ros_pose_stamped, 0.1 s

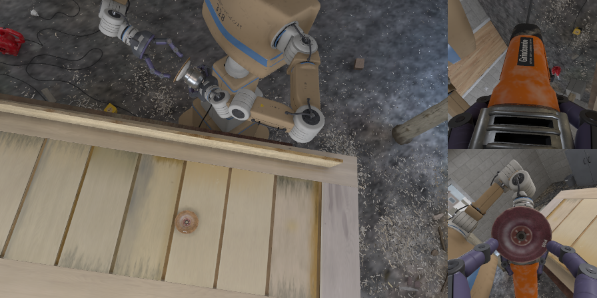R 408 69 1297, -41 88 -24, 77 19 -61, 65, tips 0 -41 146, 0 41 147. L 333 96 1198, -15 -84 -51, 77 23 -60, 51, tips 0 36 145, 0 -31 147. Camera 747 646 2216, -30 -24 -93, -79 60 10
right_pose: {position: {x: 0.4081, y: 0.0688, z: 1.2974}, orientation: {x: -0.623, y: -0.482, z: -0.139, w: 0.600}}
right_gripper: {position: 0.0654}
right_thumb: {thumb_x: 0.0000, thumb_y: -0.0409, thumb_z: 0.1462}
right_index: {index_x: 0.0000, index_y: 0.0411, index_z: 0.1469}
left_pose: {position: {x: 0.3325, y: 0.0959, z: 1.1981}, orientation: {x: 0.406, y: 0.770, z: -0.470, w: 0.150}}
left_gripper: {position: 0.0509}
left_thumb: {thumb_x: 0.0000, thumb_y: 0.0363, thumb_z: 0.1449}
left_index: {index_x: 0.0000, index_y: -0.0312, index_z: 0.1469}

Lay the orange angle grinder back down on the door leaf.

right_pose: {position: {x: 0.4062, y: 0.0714, z: 1.2964}, orientation: {x: -0.623, y: -0.481, z: -0.138, w: 0.600}}
right_gripper: {position: 0.0648}
right_thumb: {thumb_x: 0.0000, thumb_y: -0.0416, thumb_z: 0.1460}
right_index: {index_x: 0.0000, index_y: 0.0407, index_z: 0.1469}
left_pose: {position: {x: 0.3325, y: 0.0966, z: 1.2014}, orientation: {x: 0.406, y: 0.770, z: -0.468, w: 0.149}}
left_gripper: {position: 0.0357}
left_thumb: {thumb_x: 0.0000, thumb_y: -0.0003, thumb_z: 0.1320}
left_index: {index_x: 0.0000, index_y: 0.0186, index_z: 0.1202}
